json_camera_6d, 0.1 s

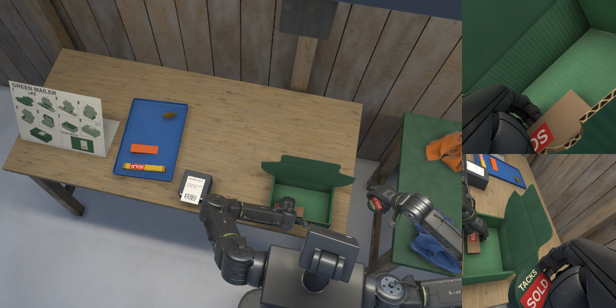R 499 171 1500, 3 43 90, -54 -75 38, 51, tips 13 8 105, 18 72 106, 3 72 105, -10 66 102, -23 68 92. L 244 237 1848, 2 43 90, -20 89 -42, 40, tips 13 -13 104, 17 -65 105, 4 -65 105, -11 -64 102, -23 -60 92. Base. Camera 2594, -2 -43 -90
{"right": {"position": [0.499, 0.171, 1.500], "rotation": [-0.841, 0.498, -0.211, -0.540, -0.752, 0.378], "gripper": 0.051, "thumb": [0.013, 0.008, 0.105], "index": [0.018, 0.072, 0.106], "middle": [0.003, 0.072, 0.105], "ring": [-0.010, 0.066, 0.102], "little": [-0.023, 0.068, 0.092]}, "left": {"position": [0.244, 0.237, 1.848], "rotation": [0.979, 0.176, -0.105, -0.204, 0.886, -0.417], "gripper": 0.040, "thumb": [0.013, -0.013, 0.104], "index": [0.017, -0.065, 0.105], "middle": [0.004, -0.065, 0.105], "ring": [-0.011, -0.064, 0.102], "little": [-0.023, -0.060, 0.092]}, "base": [0.000, 0.000, 0.000]}

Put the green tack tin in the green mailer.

{"right": {"position": [0.498, 0.171, 1.500], "rotation": [-0.841, 0.498, -0.211, -0.540, -0.751, 0.379], "gripper": 0.036, "thumb": [0.014, 0.032, 0.101], "index": [0.017, 0.058, 0.105], "middle": [0.003, 0.063, 0.104], "ring": [-0.011, 0.064, 0.102], "little": [-0.023, 0.069, 0.092]}, "left": {"position": [0.243, 0.238, 1.848], "rotation": [0.979, 0.175, -0.109, -0.204, 0.887, -0.414], "gripper": 0.025, "thumb": [0.013, -0.027, 0.102], "index": [0.017, -0.057, 0.104], "middle": [0.004, -0.061, 0.104], "ring": [-0.010, -0.063, 0.102], "little": [-0.023, -0.060, 0.092]}, "base": [0.000, 0.000, 0.000]}
